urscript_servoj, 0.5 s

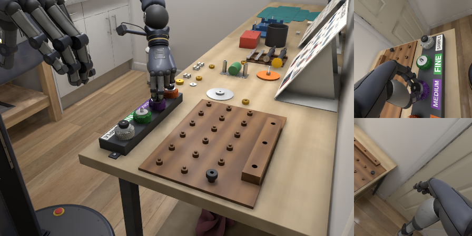R joints 97 70 -60 126 -97 97 -126, 439 -278 331, 0 0 -100, 100 0 0, 96, tips 15 -12 123, 21 106 124, 4 106 125, -13 107 122, -28 104 102. L joints 120 54 -144 123 98 -21 -11, 426 166 75, 0 1 -100, -41 91 1, 18, tips 16 -30 124, 24 -62 125, 6 -63 125, -10 -42 56, -22 -42 51. Torso joints 711. Base. Camera 703 -587 472, -24 83 -51, 96 27 -1
servoj([1.6948, 1.2169, -1.0464, 2.2068, -1.6932, 1.6978, -2.2057]) # right
rq_move(0) # right
set_thumb([0.015, -0.012, 0.123]) # right
set_index([0.021, 0.106, 0.124]) # right
set_middle([0.004, 0.106, 0.125]) # right
set_ring([-0.013, 0.107, 0.122]) # right
set_little([-0.028, 0.104, 0.102]) # right
servoj([2.0928, 0.9383, -2.5062, 2.1487, 1.7031, -0.3596, -0.1896]) # left
rq_move(208) # left
set_thumb([0.016, -0.030, 0.124]) # left
set_index([0.024, -0.062, 0.125]) # left
set_middle([0.006, -0.063, 0.125]) # left
set_ring([-0.010, -0.042, 0.056]) # left
set_little([-0.022, -0.042, 0.051]) # left
set_torso([0.711])
set_base([0.000, 0.000, 0.0000])

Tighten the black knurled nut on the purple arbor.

servoj([1.6894, 1.2194, -1.0489, 2.2083, -1.6975, 1.6918, -2.2064]) # right
servoj([1.7236, 0.9825, -2.0289, 1.9339, 2.1265, -0.8347, -1.0812]) # left
rq_move(251) # left
set_thumb([0.016, -0.058, 0.112]) # left
set_index([0.022, -0.050, 0.120]) # left
set_middle([0.006, -0.048, 0.118]) # left
set_ring([-0.011, -0.044, 0.055]) # left
set_little([-0.021, -0.041, 0.051]) # left
set_torso([0.713])
set_base([0.000, 0.000, 0.0002])
